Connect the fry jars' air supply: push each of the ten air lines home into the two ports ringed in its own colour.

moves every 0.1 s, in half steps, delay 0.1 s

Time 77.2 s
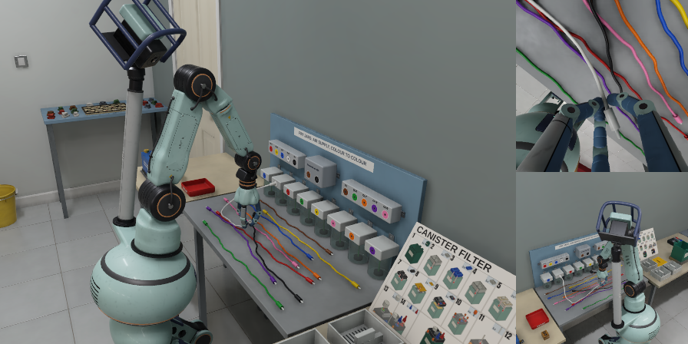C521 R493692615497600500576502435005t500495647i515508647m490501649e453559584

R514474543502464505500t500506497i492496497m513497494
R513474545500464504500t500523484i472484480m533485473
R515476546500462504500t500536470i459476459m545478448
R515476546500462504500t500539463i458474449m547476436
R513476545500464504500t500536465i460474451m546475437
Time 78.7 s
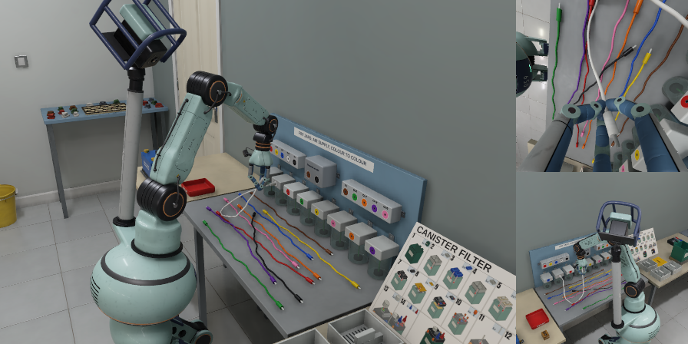C521 R504672652490599486593514533000t500500644i506509644m494504648e461567601

R512474547496464503500
R513476545496464503500
R515476546496462503500
R513476545497464501500
R512476547497464501500
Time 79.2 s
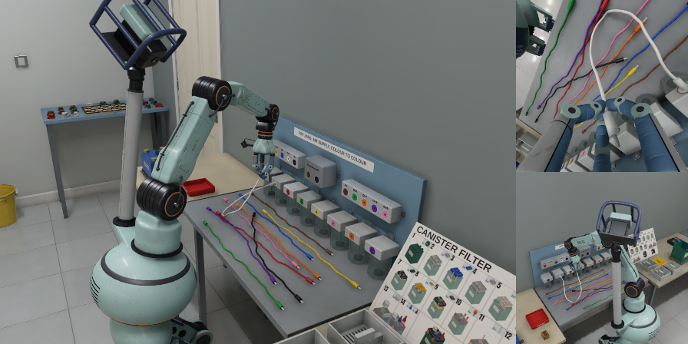C521 R507665664494598480576518563000t500500644i506509644m494504648e464573610

R513476545496464500500
R515476546496464500500
R516478544496464500500
R519480543496464500500
R529486541496466500500
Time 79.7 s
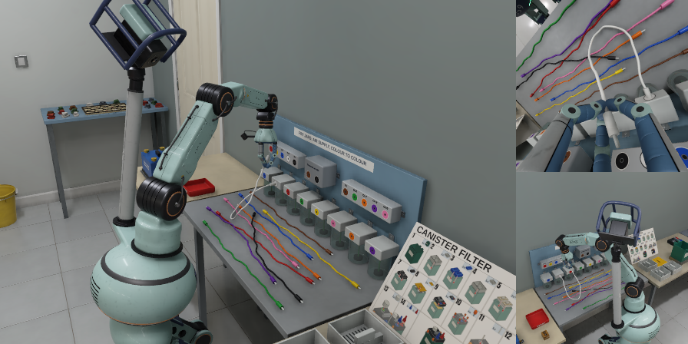C521 R512658676501597474550522584000t500500644i506509644m494504648e466581620

R535494538498472499500
R538500530498482499500
R534504522
R521504511
hold
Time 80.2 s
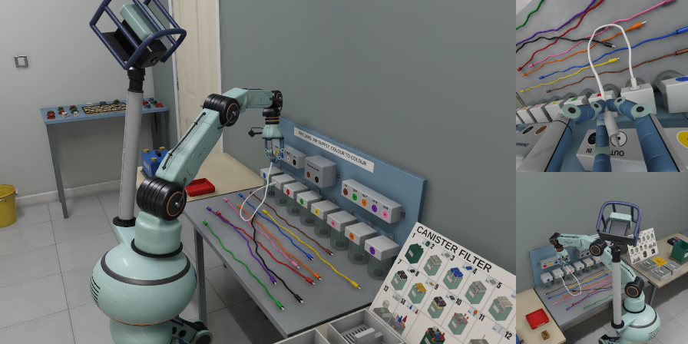C521 R520658684505596473538523590000t500500644i506509644m494504648e470591627

R500500500
hold
hold
hold
hold
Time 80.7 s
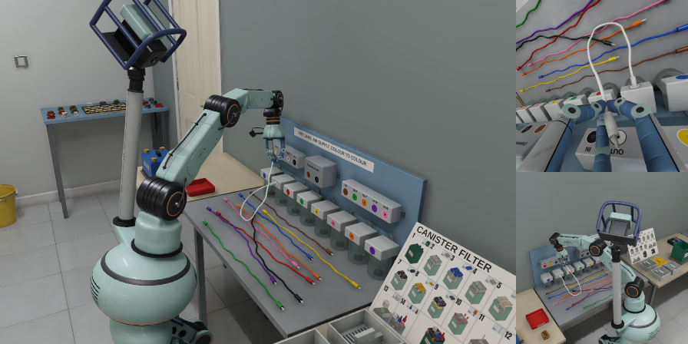C521 R521658684505596473538523590000t500501643i503511643m494505648e470591628

Rt500533469i466472455
hold
R502500501
R505498503502496501500
R507496504501492503500
R508494502499492502500
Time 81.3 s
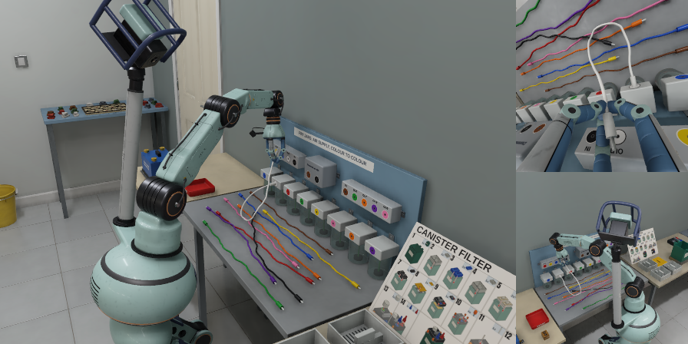C521 R521657684505596474536523591000t500501643i503511643m494505648e470592628

R510496503499492502500
R509496504501492503500
R507498504501494503500
R510502503
R510506503
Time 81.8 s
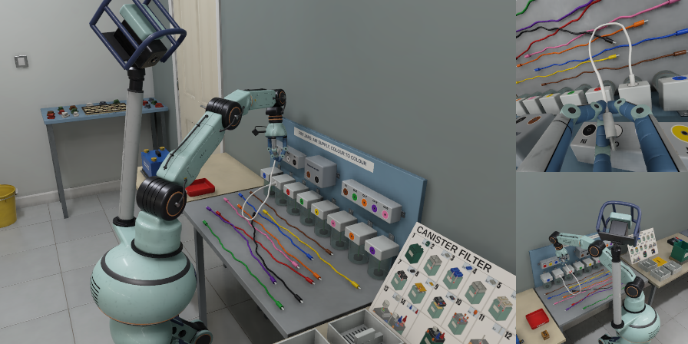C521 R523657685505596474529524593000t500501643i503511643m494505648e472595629

R508506502
R507504504
R505502503
R505500503
R504498502
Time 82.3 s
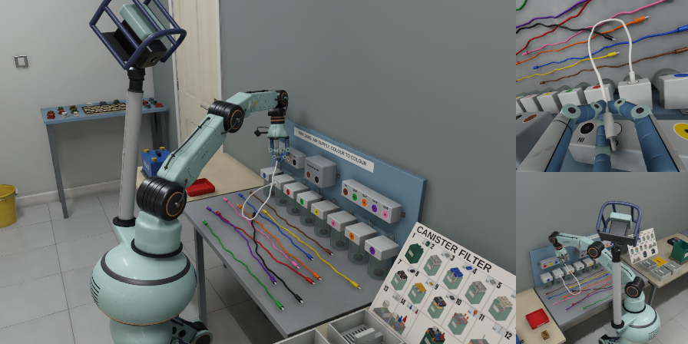C521 R526658686505596474529524593000t500501643i503511643m494505648e473598630

R504498502502500496500
R502500501504500491500
R498500499507500486500
R498500499509500482500
R500500500510500480500
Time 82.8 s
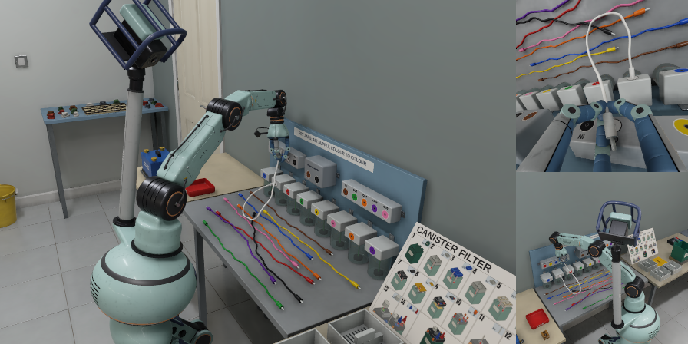C521 R526658686513597478531517593000t500501643i503511643m494505648e470590627

R500502500509500482500
R502502501507500486500
R504500504504500493500
R508500506
R511500505
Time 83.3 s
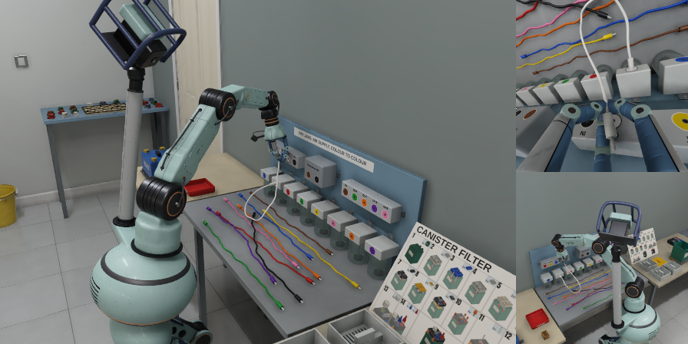C521 R527658687524596484532508594000t500501643i503511643m494505648e467585624

R511500505
R511500505
R511500505
R516500508
R502502501
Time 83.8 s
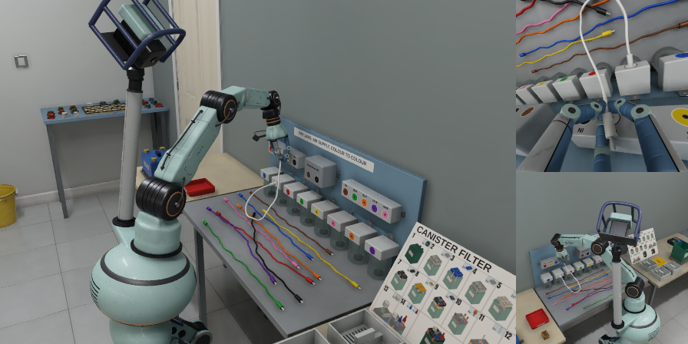C521 R529658688524596484533508594000t500501643i503510643m494504648e468587625

hold
hold
hold
R504502502
hold
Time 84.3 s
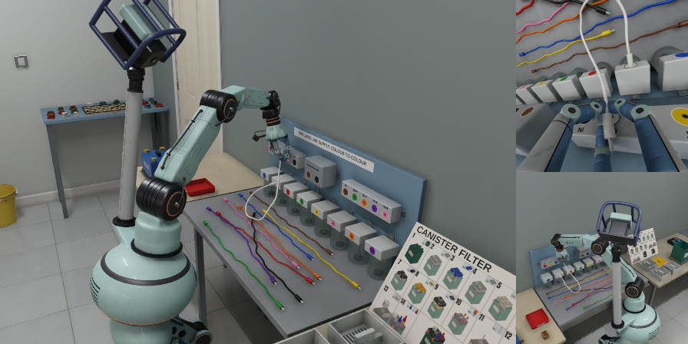C521 R529658688525596484533507594000t500501643i503511643m494505648e468586624

R500502500
R491500496
R483500489
R479498487496500507500t500531472i468473460m543473444
R480498490493500514500t500527478i472475469m540475454
R481500493490500520500t500522483i477478476m536478463
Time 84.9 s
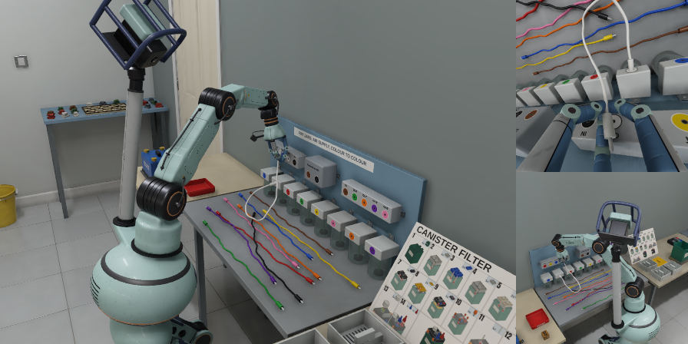C521 R525657685521596482532510594000t500501643i503511643m494505648e467585624

R484500492489500521500t500518488i483481483m531481472
R485500490490500520500t500515490i485483486m529482476
R486500493492500516500t500516490
R491500496
R496500498498500504500
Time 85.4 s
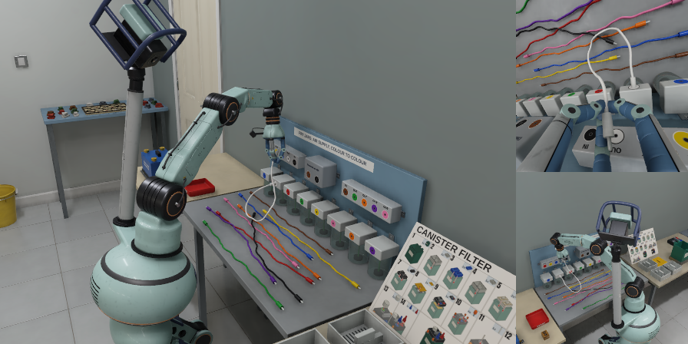C521 R520658683505596474529524593000t500500644i504510643m493504649e470590627

hold
hold
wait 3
R502500501
R505498503503496504500
R507498504504494506500
